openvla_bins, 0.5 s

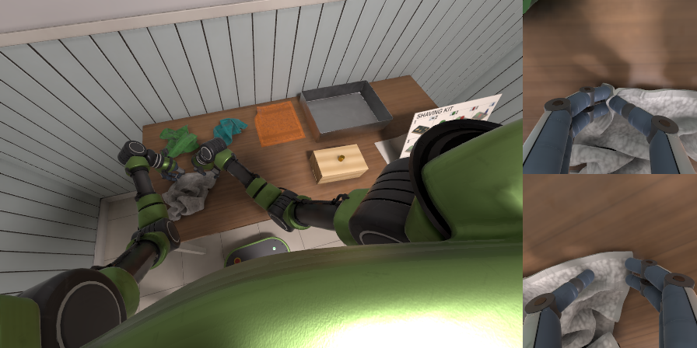R -245 -1 894, 0 43 90, 100 8 -4, 38, tips 0 -28 146, 12 27 147, -12 27 147. L -403 13 894, 0 43 90, 99 -12 6, 0, tips 0 7 142, 12 -7 144, -12 -7 144. Base. Camera 835, 0 -43 -90

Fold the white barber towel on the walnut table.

128 130 132 128 128 126 77 128 128 128 128 128 128 128 128 128 128 129 128 128 128 128 0 128 128 128 128 128 128 128 128 128 128 128 128
